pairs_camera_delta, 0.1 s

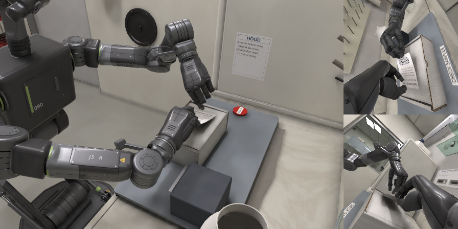R 46 18 803, 45 0 89, 28 -95 -14, 0, tips 15 41 123, 24 51 125, 6 53 124, -10 43 56, -22 42 50. L 90 -34 873, 41 73 54, -1 -59 81, 3, tips 15 -34 124, 16 -60 126, 6 -44 74, -10 -40 66, -21 -39 60. Base. Camera 1542, -1 -81 -59

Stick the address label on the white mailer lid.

R: position x=-2 y=+14 z=+5 rotation rx=-0.1 ry=+0.0 rz=+0.0 thumb thumb_x=+1 thumb_y=+8 thumb_z=-3 index index_x=-1 index_y=-5 index_z=-2 middle middle_x=-1 middle_y=-3 middle_z=-2 ring ring_x=+0 ring_y=+0 ring_z=+0 little little_x=+0 little_y=+0 little_z=+1 | L: position x=+0 y=+3 z=-2 rotation rx=-0.1 ry=+0.0 rz=+0.0 grip=+1 thumb thumb_x=+0 thumb_y=+0 thumb_z=+0 index index_x=+0 index_y=+0 index_z=+0 middle middle_x=+0 middle_y=+0 middle_z=+0 ring ring_x=+0 ring_y=+0 ring_z=+0 little little_x=+0 little_y=+0 little_z=+0 | base forward=+0 left=+0 turn_left=+0.0
